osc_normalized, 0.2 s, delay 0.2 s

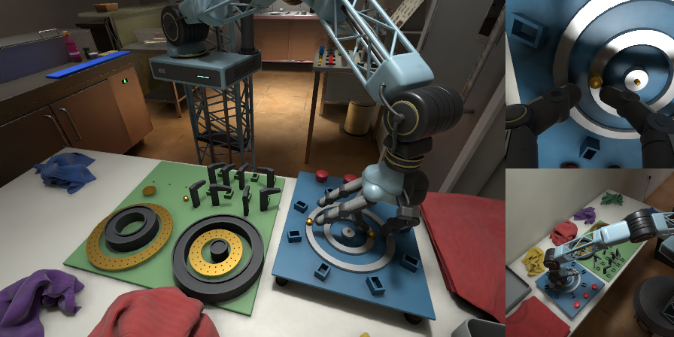R 431 804 80, 0 1 -100, 19 -98 -1, 20, tips 0 -22 175, 30 125 157, 0 21 178, -30 125 157. Camera 889 745 533, -70 -40 -60, -47 88 -3

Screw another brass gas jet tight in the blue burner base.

[0.036, 0.054, -0.001, -0.050, -0.005, 0.127, 0.76, 0.000, 0.000, 0.000, 0.000, 0.000, 0.000, 0.000, 0.011, 0.010, 0.000, 0.000, 0.000]
